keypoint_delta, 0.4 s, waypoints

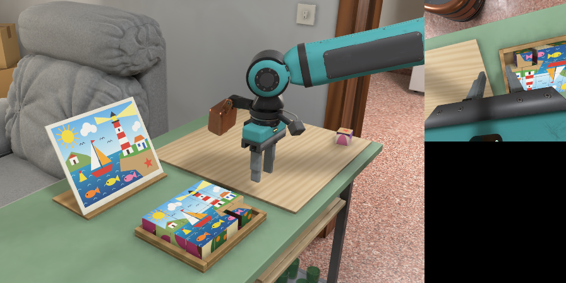R 115 471 866, 0 100 -1, -60 -1 -80, 43. Camera 577, 0 42 91, 100 -1 0

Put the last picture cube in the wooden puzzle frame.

R603499631499500503504501499
